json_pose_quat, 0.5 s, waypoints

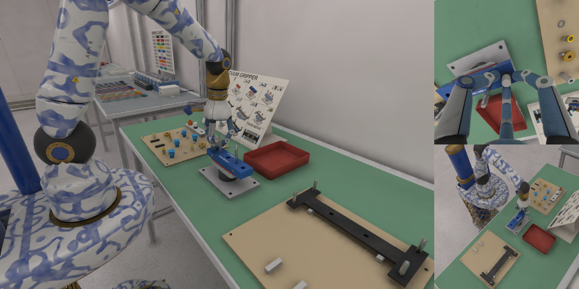R 452 6 952, -3 2 -100, 79 62 -1, 25, tips 0 -22 146, 18 10 146, -16 9 146. Base. Camera 92 -544 1269, 49 75 -44, 83 -56 -1
{"arm": {"position": [0.452, 0.006, 0.952], "rotation": [0.020, -0.438, -0.899, -0.002], "gripper": 0.025, "thumb": [0.000, -0.022, 0.146], "index": [0.018, 0.010, 0.146], "middle": [-0.016, 0.009, 0.146]}, "base": [0.000, 0.000, 0.000]}

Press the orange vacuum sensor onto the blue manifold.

{"arm": {"position": [0.454, 0.015, 0.973], "rotation": [0.020, -0.434, -0.901, -0.002], "gripper": 0.035, "thumb": [0.000, -0.025, 0.147], "index": [0.022, 0.013, 0.146], "middle": [-0.022, 0.013, 0.146]}}
